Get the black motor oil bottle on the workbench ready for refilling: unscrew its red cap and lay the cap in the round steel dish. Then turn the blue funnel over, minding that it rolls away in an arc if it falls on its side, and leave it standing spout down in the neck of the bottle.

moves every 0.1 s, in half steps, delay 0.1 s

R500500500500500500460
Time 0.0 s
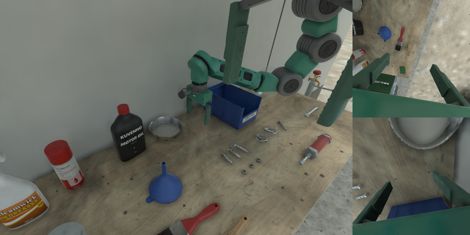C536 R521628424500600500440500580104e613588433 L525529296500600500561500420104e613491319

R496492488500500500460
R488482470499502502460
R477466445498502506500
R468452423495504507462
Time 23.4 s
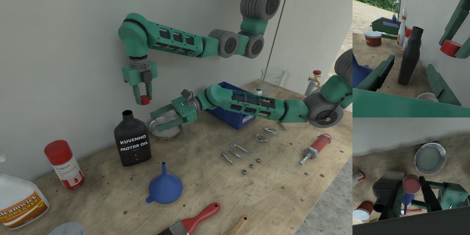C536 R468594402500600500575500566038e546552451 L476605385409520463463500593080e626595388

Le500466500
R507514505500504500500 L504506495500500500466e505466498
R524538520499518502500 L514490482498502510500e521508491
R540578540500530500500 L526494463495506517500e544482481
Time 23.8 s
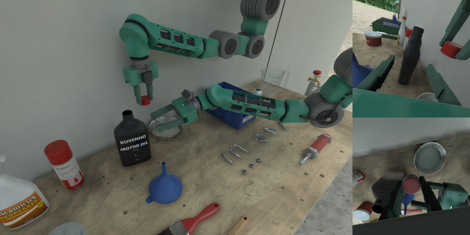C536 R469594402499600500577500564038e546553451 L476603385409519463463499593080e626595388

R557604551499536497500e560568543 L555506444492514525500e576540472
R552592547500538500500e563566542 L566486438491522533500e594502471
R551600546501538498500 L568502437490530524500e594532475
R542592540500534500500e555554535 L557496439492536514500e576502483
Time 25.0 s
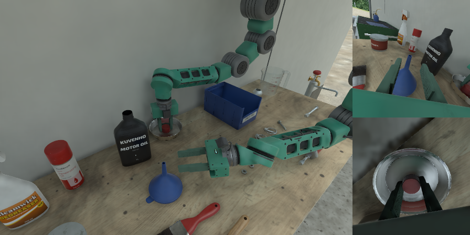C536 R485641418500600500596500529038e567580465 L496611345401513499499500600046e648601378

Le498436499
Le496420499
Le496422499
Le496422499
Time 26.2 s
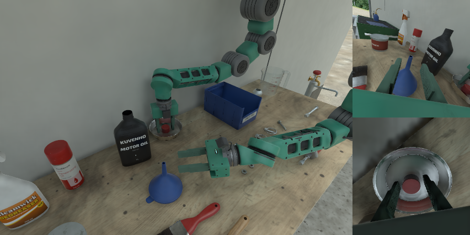C536 R485641417500600500596500529056e567579465 L496611345401514499499500600046e647602378

R500444500 Le496422499
R500438500 Le496422499
R500448500 Le496422499
R500464500 Le496422499
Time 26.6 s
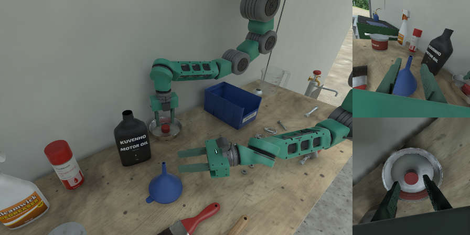C536 R485630417499600500596501529056e566576465 L496611345401514499499500600046e647602378

R500482500 Le496422499
R500494500 Le496422499
Le496422499
Le496422499
hold
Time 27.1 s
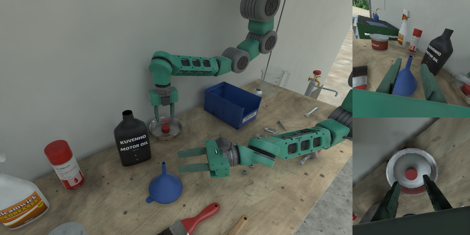C536 R485625417500600500596500529056e566575464 L496611345401514499499500600046e647602378

hold
L487510499
L472522500
L459532501
L455536499499500502488
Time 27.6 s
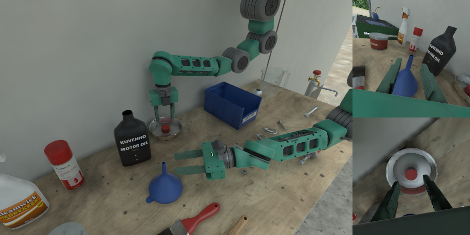C536 R485626417500600500596500529056e566575464 L492614345401514499499500600046e645602377

L457536500
L461532500
L468524500
L475518499
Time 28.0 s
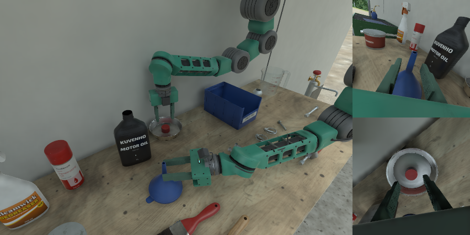C536 R485625417500600500596500529056e566575464 L483621345401513499499500600043e636600375

L485510500501500498474
hold
L500500500
hold
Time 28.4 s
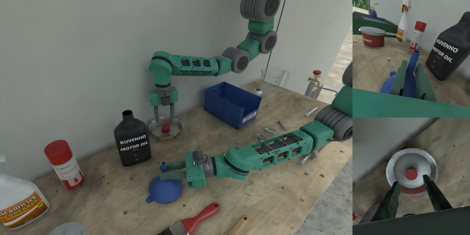C536 R485625417500600500596500529056e566575464 L480623345401514499499500600018e632598374

hold
hold
L500500500500500500495
hold
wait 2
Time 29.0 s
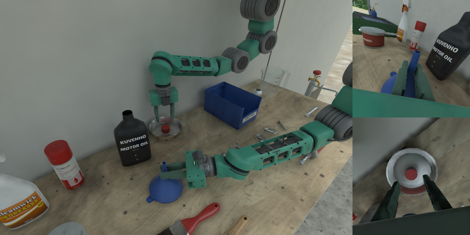C536 R485625417500600500596500529056e566575464 L480623345401514499499500600017e632598374

hold
hold
L500478500
L500456500497500501500
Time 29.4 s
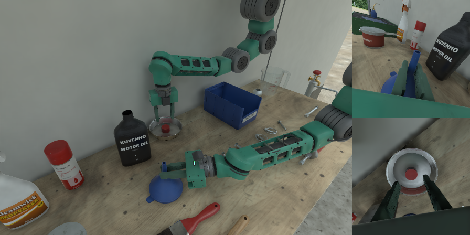C536 R485625417500600500596500529056e566575464 L480623345401514499499500600017e632598374

L496434505491502501500
L493426512482506502500
L488430519459512505500
L484450524439518508500
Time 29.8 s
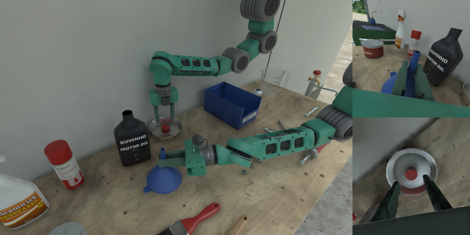C536 R485625417500600500596500529056e566575464 L479608347401513501502510599017e633599374

L483456528429522511500
L482458529428522512500
L479460530428520514500
L479462530427518516500
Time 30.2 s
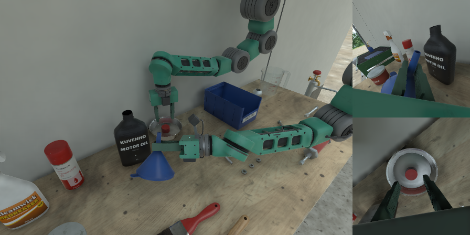C536 R485625417500600500596500529056e566575464 L476599353401508511513558580017e630598373

L479460530426518518500
L479462530428518519500
L479462530427516521500
L479464532428516523500
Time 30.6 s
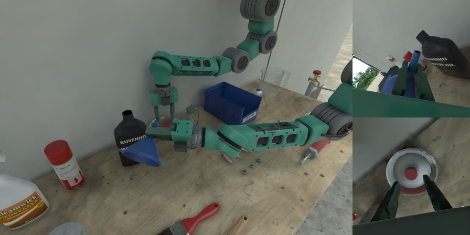C536 R485625417500600500596500529056e566575464 L471591359402503521511592537017e625596372

L479464532429514526500
L477464532429512526500
L477464532429512528500
L475466531430512530500
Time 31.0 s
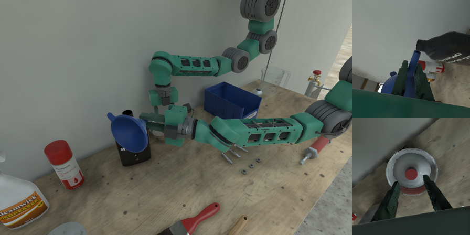C536 R485625417500600500596500529056e566575464 L466583366405498530494599486017e619593371

L475466531431510533500
L475466531430510535500
L477466532432508535500
L475466531434508536500
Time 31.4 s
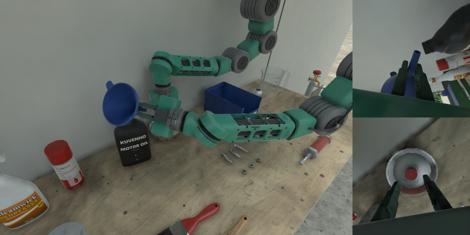C536 R485625418500600500596500529056e566575464 L461576373409493540469575442017e612588370

L475470531433506538500
L472474528434506541500
L471484525442504537500
L473492519453502533500
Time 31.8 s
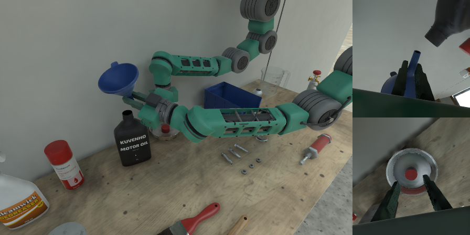C536 R485626417500600500596500529056e566575464 L455570379413488548450529418017e604582369

L480500513464502525500
L486502509476502518500
L492500503488500508500
hold
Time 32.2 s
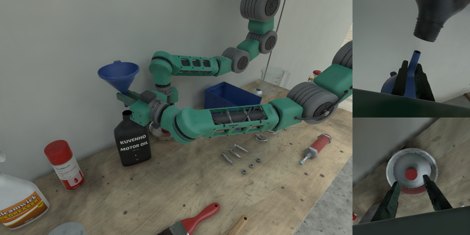C536 R485625417500600500596500529056e566575464 L451570382416486553447501415017e597575369

hold
L499518497500500500500
L495534496
L495542496
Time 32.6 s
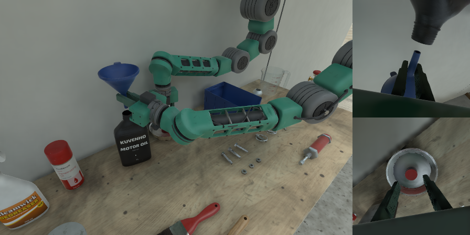C536 R485625417500600500596500529056e566575464 L451572381416486552447500415017e597575369

L497536497
L501536498
L500530500500500500540
L500520500500500500540
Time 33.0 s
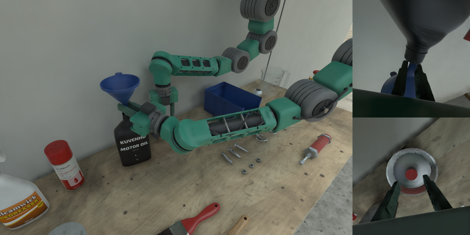C536 R485625417500600500596500529056e566575464 L451580381416486552447500415017e595573368

L500508500500500500540
L500500500500500500540
L500498500500500500540
L500498500500500500540
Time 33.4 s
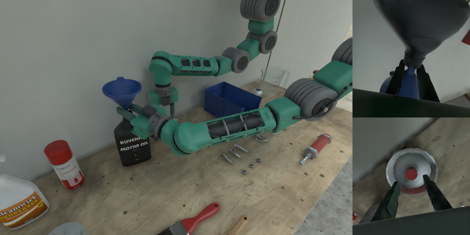C536 R485625417500600500596500529056e566575464 L451582381416486552447500415032e594572368

L500500500500500500540
L500500500500500500540
L500500500500500500535
hold
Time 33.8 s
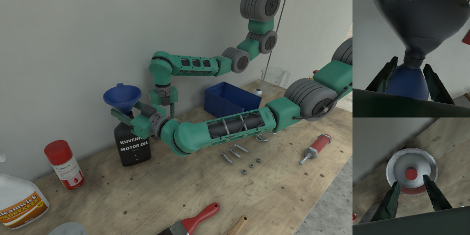C536 R485625417500600500596500529056e566575464 L451582381416486552447500415068e594572368

hold
hold
hold
hold
R509484504 L514500491
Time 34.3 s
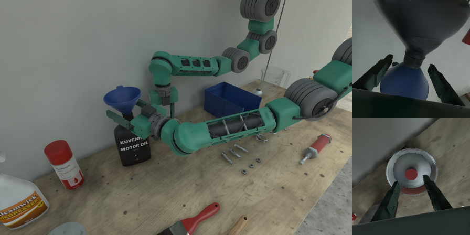C536 R485625417500600500596500529056e566575464 L451582381416486552447500415090e594572368

R519468507 L532500480
R526456510 L554502468
R532450513 L569500456
R532444513 L580500450
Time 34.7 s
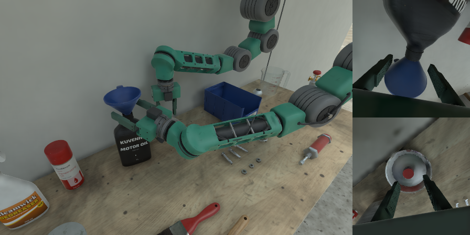C536 R488620419500600500596500530056e569573466 L457582377416486552447500415090e601579367

R532446513e518492509 L583500447
R526458510e510502506 L578500451
R516470509e506504502 L568500458
R509484506 L549500470
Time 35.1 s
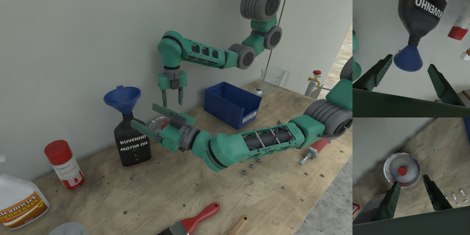C536 R494609421499600499596501529056e573572468 L474582366416486552447501415090e616590366

R504494501 L529500481
L514498493
L504498500
hold
